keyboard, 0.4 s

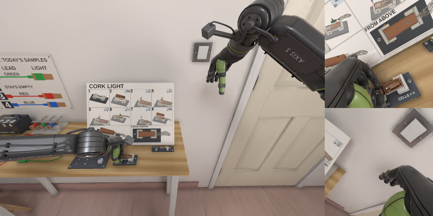R 194 167 441, 0 100 0, -2 0 100, 96, tips 15 -12 123, 21 106 124, 4 106 125, -13 107 122, -28 104 102. L -177 459 353, 9 100 0, 10 -1 -100, 4, tips 17 -32 106, 19 -59 108, 7 -43 69, -10 -41 61, -21 -40 55. Base. Camera 1276, 0 52 86, 100 0 0

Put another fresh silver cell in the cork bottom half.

L> a1 r9 w1 z2 index -1 -1 1
